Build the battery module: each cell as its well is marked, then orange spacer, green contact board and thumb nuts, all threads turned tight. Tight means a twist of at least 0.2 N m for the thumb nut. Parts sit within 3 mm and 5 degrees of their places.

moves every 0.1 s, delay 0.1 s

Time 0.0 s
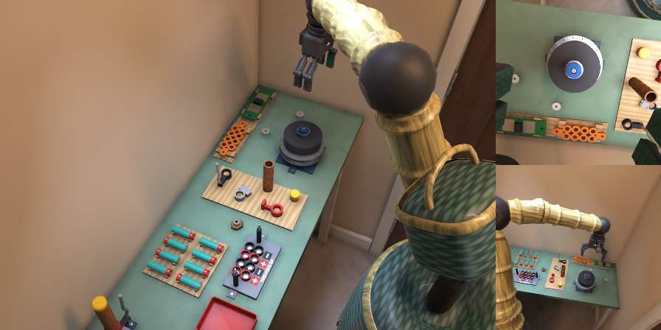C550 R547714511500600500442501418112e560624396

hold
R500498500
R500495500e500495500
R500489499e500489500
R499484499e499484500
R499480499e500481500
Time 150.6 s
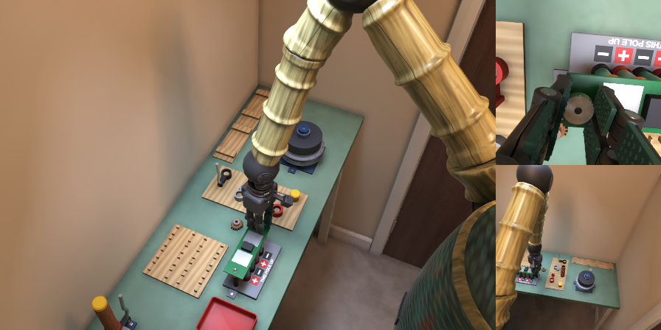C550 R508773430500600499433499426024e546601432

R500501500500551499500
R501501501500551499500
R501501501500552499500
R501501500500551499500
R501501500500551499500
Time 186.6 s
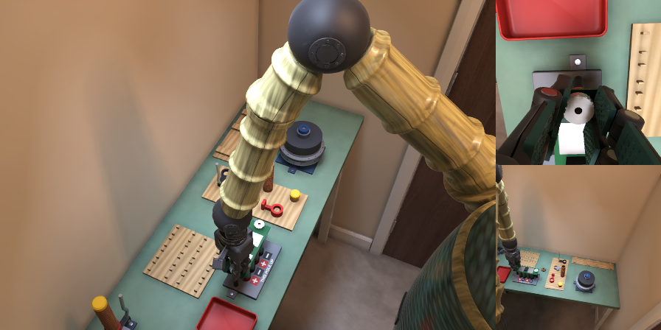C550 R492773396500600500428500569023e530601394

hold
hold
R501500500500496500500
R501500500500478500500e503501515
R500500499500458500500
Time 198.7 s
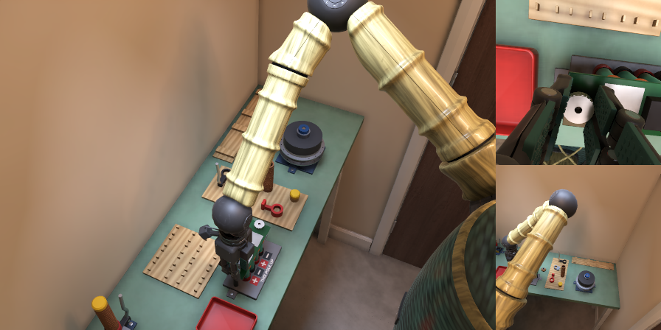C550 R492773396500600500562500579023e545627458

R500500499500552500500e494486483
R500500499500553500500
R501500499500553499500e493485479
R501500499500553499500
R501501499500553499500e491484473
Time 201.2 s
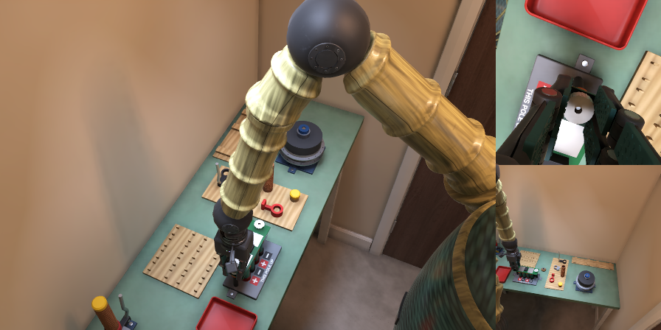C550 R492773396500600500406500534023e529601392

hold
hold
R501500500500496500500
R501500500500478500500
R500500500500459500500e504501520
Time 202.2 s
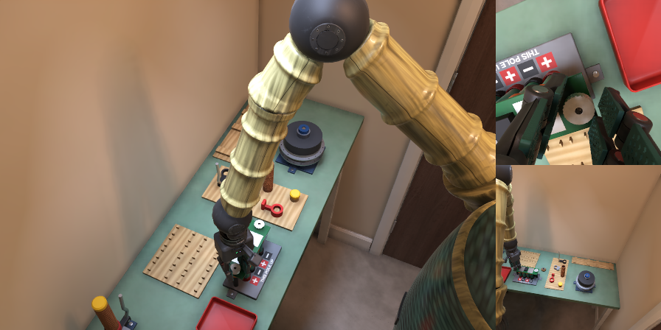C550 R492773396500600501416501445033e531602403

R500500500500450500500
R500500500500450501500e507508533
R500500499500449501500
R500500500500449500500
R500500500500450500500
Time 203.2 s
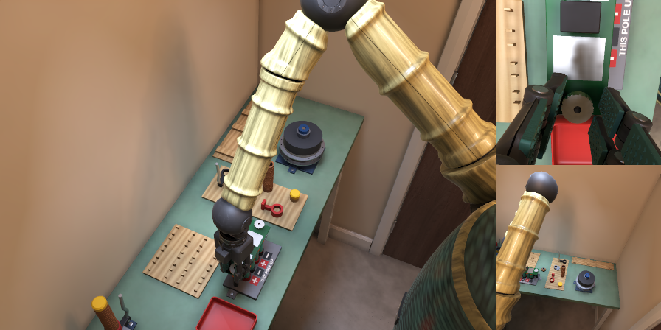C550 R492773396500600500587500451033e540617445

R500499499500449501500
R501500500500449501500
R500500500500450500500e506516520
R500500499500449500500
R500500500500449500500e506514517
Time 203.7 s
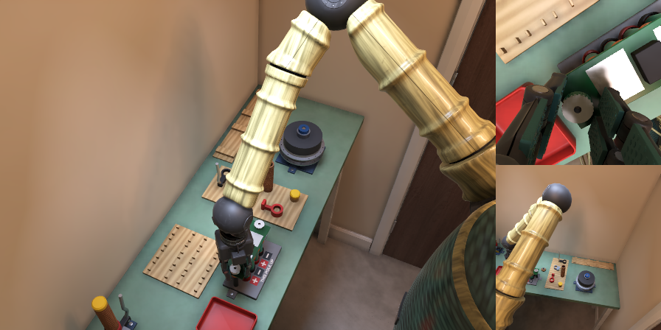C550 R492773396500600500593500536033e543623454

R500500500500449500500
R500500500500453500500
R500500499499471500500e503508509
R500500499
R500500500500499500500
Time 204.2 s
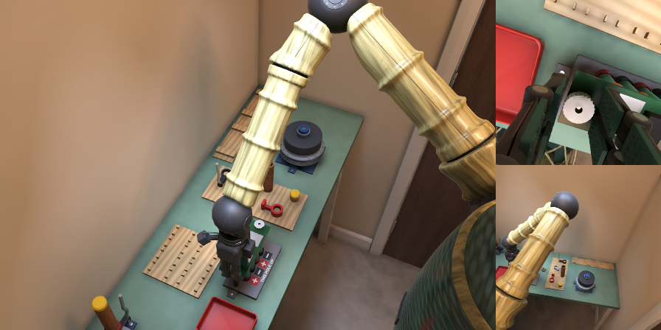C550 R492773396500600500536500593033e546630461

hold
R500500499500500500485
hold
hold
hold
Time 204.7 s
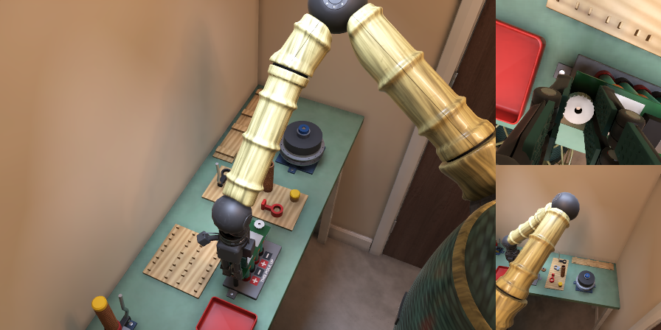C550 R492773396500600500534500594024e546630462

R500500499500504500500
R500500499500522500492e499495495
R500500499500541500500e497491491
R500500499500549500500
R500500499500551500500e495487485
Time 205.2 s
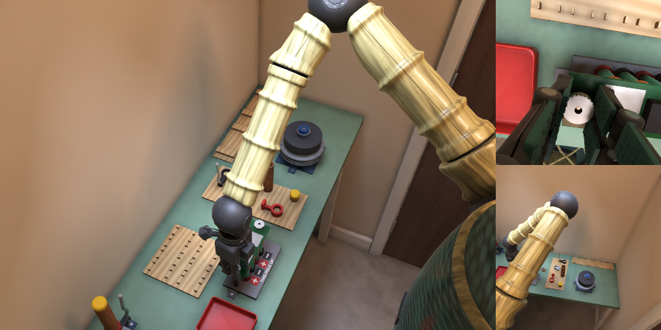C550 R492773396500600500570500571023e544626458

R500500499500551499500
R500500499500551499500e493486482
R501500499501551499500e492485480
R501500499501551499500
R501500499500551499500e492484475
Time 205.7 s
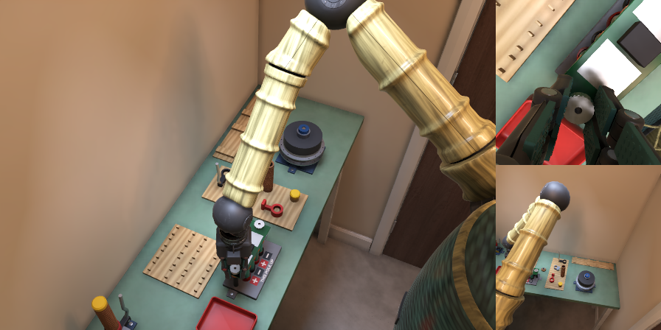C550 R492773396500600500600500491023e542620450

R501500499500551499500
R501500499500551499500e491484470
R501500499500551499500
R501500499500550499500e491486466
R501500499500551499500
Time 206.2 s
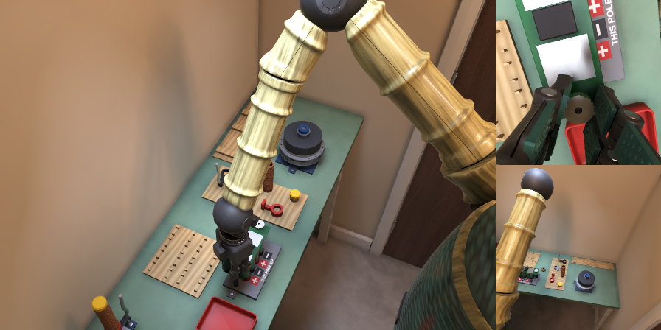C550 R492773396499600500548500412023e537610433

R501501499500551499500
R501501499500551499500e491491466
R501501499500551498500
R501501499500551498500
R501501499501551499500
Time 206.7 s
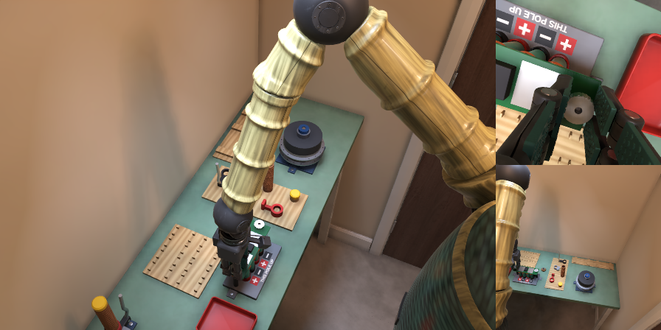C550 R492773396500600500454499411023e533604415

R501501499501551499500
R500501499501550499500e494498474
R501501499500550499500
R501501499500551499500
R501501499500548499500
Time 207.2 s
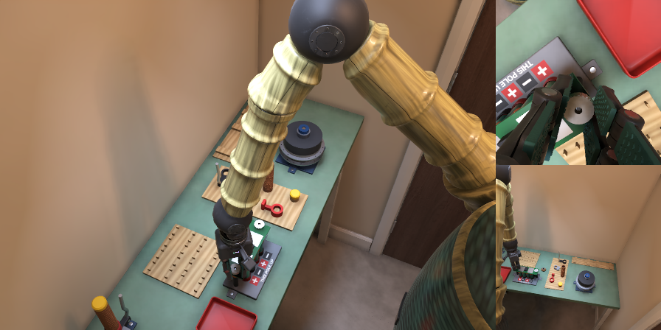C550 R492773396500600500401500488023e531601400

R500501499500529499500
R500501499500510499500
hold
hold
R500500500500500500500
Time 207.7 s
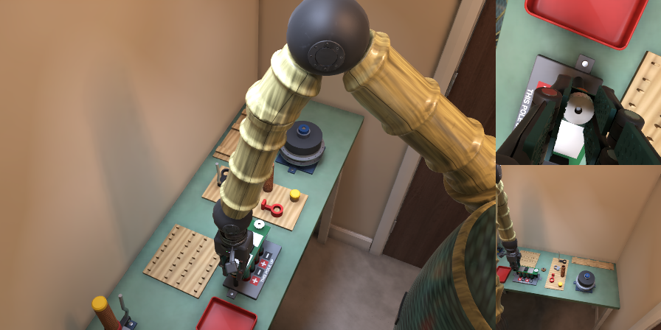C550 R492773396500600500406500534023e529601393

hold
hold
hold
R500500500500499500510
hold
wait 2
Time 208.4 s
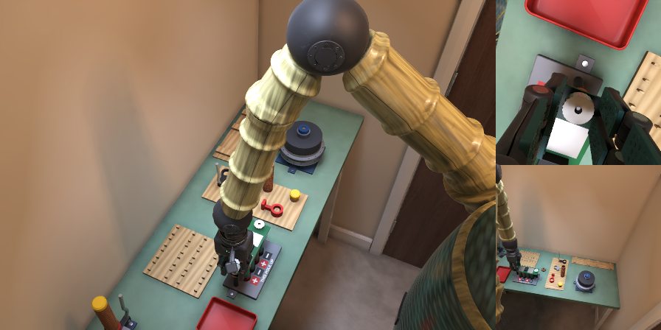C550 R492773396500600500406500534033e529601393

R500500499500491500500
R500500499500471500500
R500500499500455500500
R501500500500449500500
R501500500500448500500e504503526
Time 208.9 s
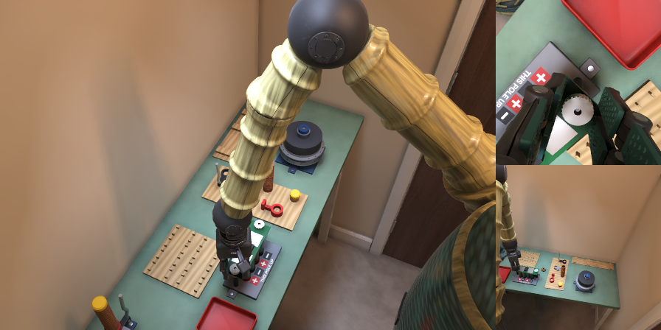C550 R492773396500600500401500485033e530601397

R500500499500449500500
R499500500500449500500
R500500500500449500500e506506531
R500500499500449500500
R501500500500449500500
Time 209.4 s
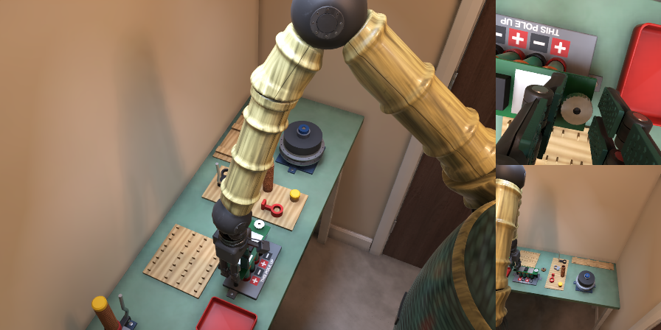C550 R492773396500600500459500409033e533604412

R500500500500449500500e509512538
R500500500499449500500
R500500500499449500500
R500500500500449501500
R500500499500449501500e509517533
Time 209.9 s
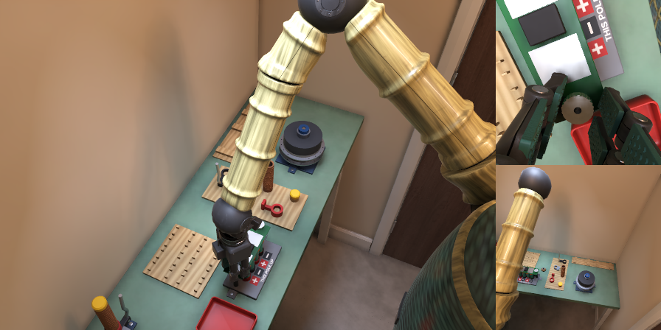C550 R492774396500600500554500416033e537611433

R500499499500449500500
R500500501500449500500
R500500500500449500500e508518526
R500500499500449500500
R500500499499449500500
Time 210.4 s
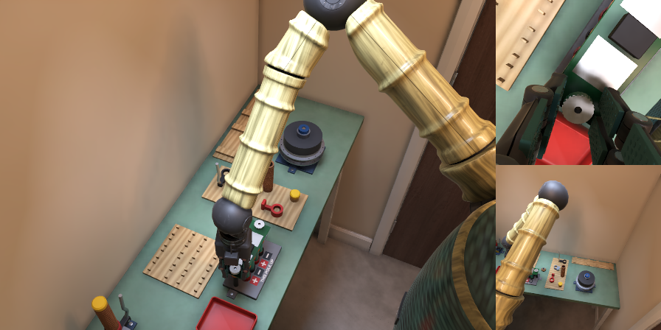C550 R492773396500600500600500498033e542620450

R501500500499449500500e506515519
R500500500500449501500
R500500500500449501500e505513514
R500500499500448500500
R500500499500457500500e504511511
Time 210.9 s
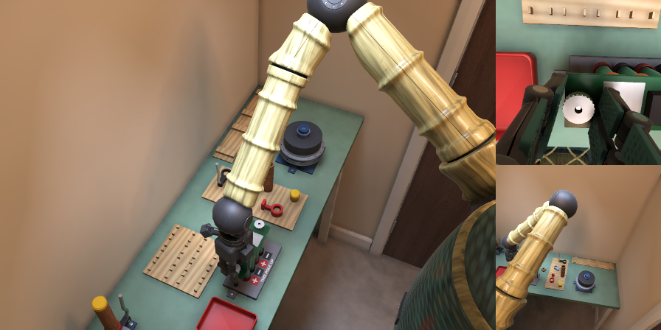C550 R492773396500600500548500588033e545629460

R500500500500477500500
hold
hold
R500500499500500500485
R500500500
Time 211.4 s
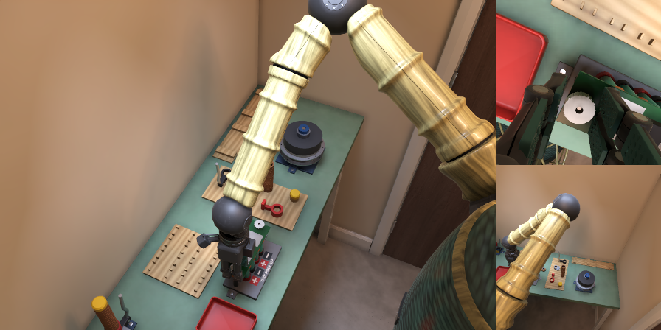C550 R492774396500600500529500596033e546631462

hold
hold
R500499499500502500500
R500499499500517500492
R500499499500537500500e497492492
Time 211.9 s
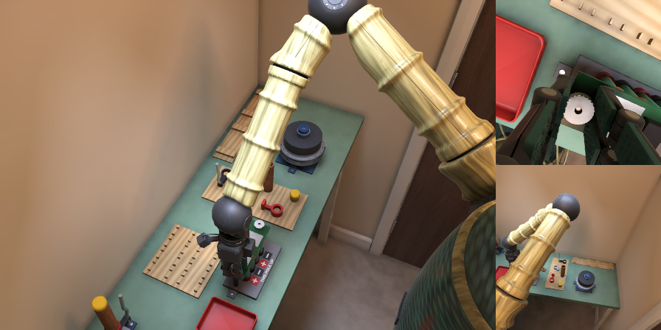C550 R492774396500600500534500594024e546631462

R500499499500548500500
R500499499500552500500e496487487
R500499499500552500500
R500499499500552499500e494486483
R500499499500552499500e494486482
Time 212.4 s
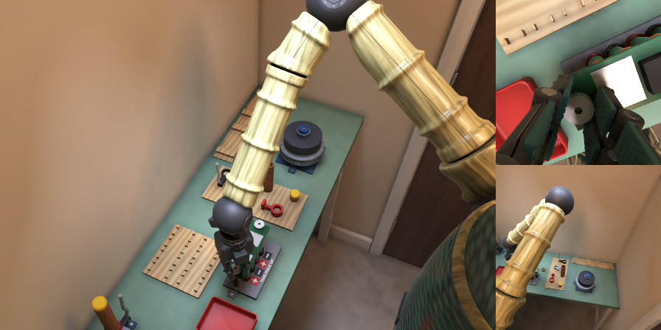C550 R492774396500600500595500530023e544625455

R500499499500552499500e493485479
R501499499500553499500e493484477
R501499499501552499500e492484474
R501500499501552499500
R500500499500553499500
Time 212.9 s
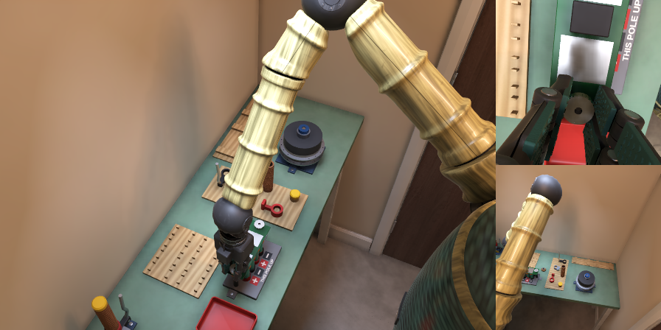C550 R492774396500600500569500428023e539614440

R500500499500552499500e491484467
R501500499500552499500
R501500499500552499500e491486464
R501500499501552499500
R501500499501552499500e492490465
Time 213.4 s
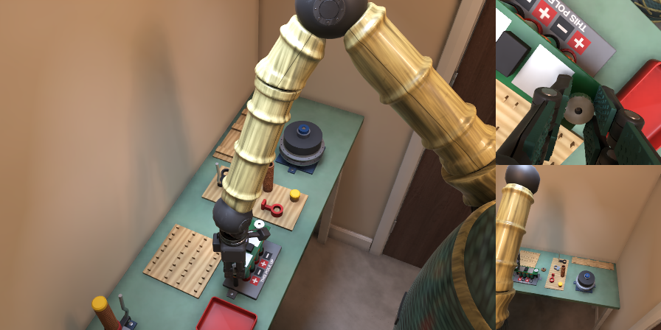C550 R492774396500600500476500403023e534605419

R500500499500552499500
R501500499500552499500
R501500499501552499500
R500500499501548499500
R500500499500543499500
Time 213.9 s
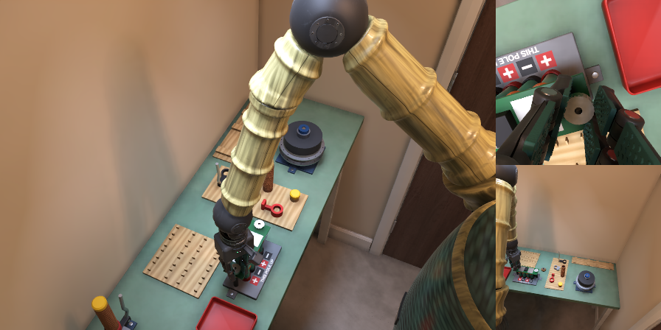C550 R492774396500600500409500458023e531602406

R500500499500538499500e497498485
R500500499500534499500
R500500499500529499500
R500500499500525499500
R500500499500517500500
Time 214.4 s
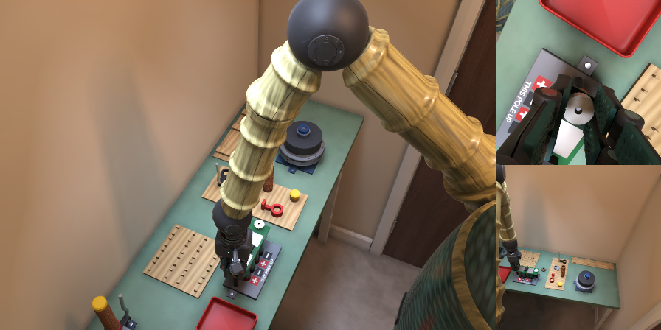C550 R492774396500600500404500527023e530601395

hold
hold
R500500499500508500500
R500500499500515500500
R500500499500517500500
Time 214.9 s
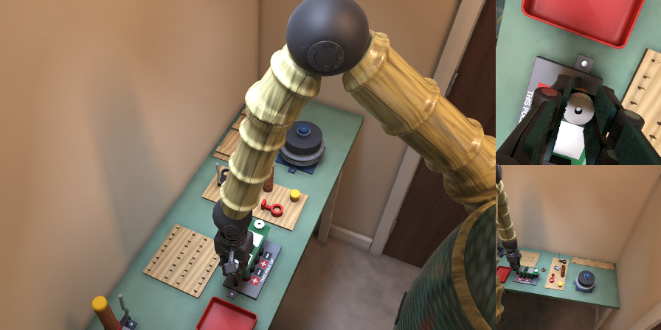C550 R492774396500600500410500543023e529601392

R500500499500515500500
R500500499500509500500
hold
hold
R500499499500501500515
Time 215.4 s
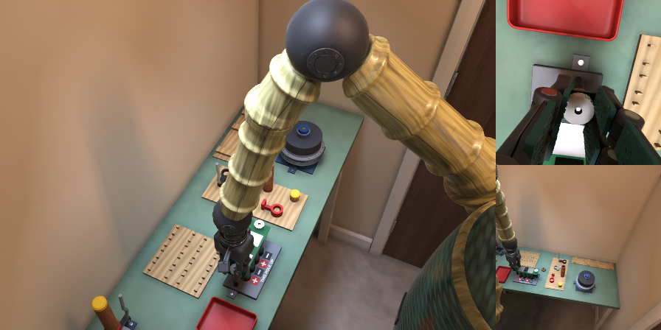C550 R492774396500600500417500556023e529601390

hold
hold
hold
R500498501
R500493500
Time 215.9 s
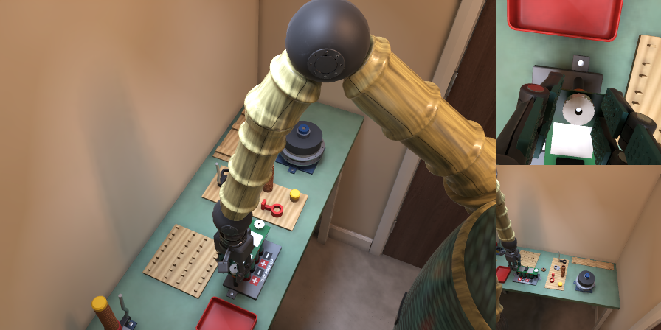C550 R492773396500600500417500556038e529601390

R502485498
R506477497e517481501
R511469495e525474500
R516462493e532469494
R518461491499500499512e535469491
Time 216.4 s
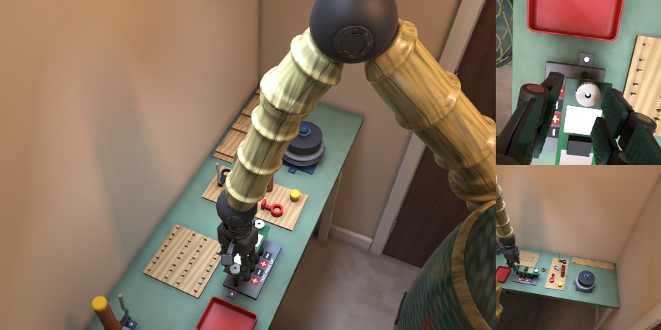C550 R496761394500600501417499556038e537593389

R518466490e533473491
R515475492e526480493
R510483496500499500500e518486496
R505491498e510493499
Re503498500
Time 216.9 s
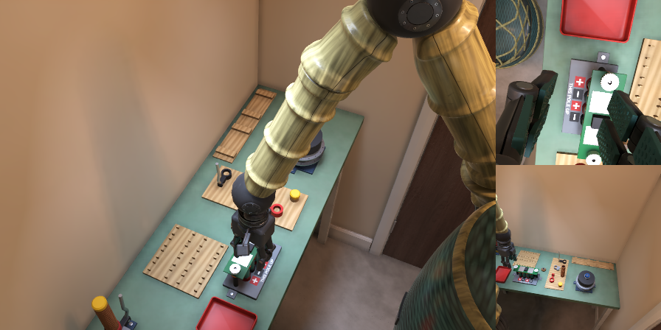C550 R503746391500600500417500556050e553580385

R500500499
hold
hold
hold
hold
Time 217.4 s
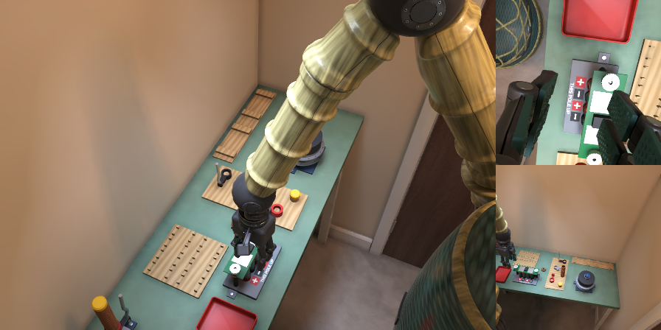C550 R504746391500600500417500556050e553579385

R500500500
hold
hold
hold
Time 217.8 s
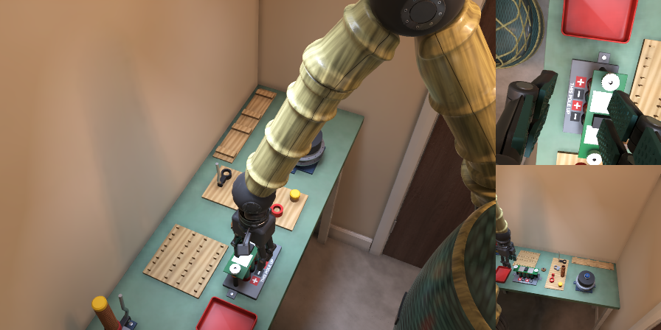C550 R504746391500600500417500556050e553579385

hold
R500500500
done
